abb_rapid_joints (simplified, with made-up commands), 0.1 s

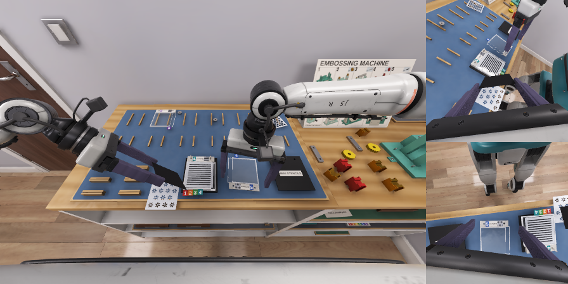R joints 96 33 -101 114 -79 82 -86, 348 -100 938, -15 2 -99, 26 97 -2, 125. L joints 86 78 -91 126 -64 59 -12, 347 167 986, 0 -63 -77, -77 -49 40, 99. Torso joints 389. Base. Head 0 50. Camera 147 0 1353, 64 0 -77, 0 -100 0
T_ROB_R: MoveAbsJ [96.2,33.1,-100.8,114.4,-79.4,81.6,-85.6], v10, fine, tool0;
T_ROB_R: g_MoveTo 125.4;
T_ROB_L: MoveAbsJ [86.0,78.0,-91.3,126.0,-63.9,58.8,-12.0], v10, fine, tool0;
T_ROB_L: g_MoveTo 99.3;
Set_torso [388.7];
Set_base [0.0,0.0,0.0];
Set_head [0.0,50.1];

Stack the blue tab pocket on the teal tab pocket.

T_ROB_R: MoveAbsJ [95.9,34.5,-100.9,115.3,-79.4,81.9,-93.3], v80, fine, tool0;
T_ROB_L: MoveAbsJ [86.1,78.0,-91.3,126.0,-63.8,58.9,-12.0], v10, fine, tool0;
T_ROB_L: g_MoveTo 94.4;
Set_base [-0.1,0.0,0.0];
Set_head [0.1,50.0];
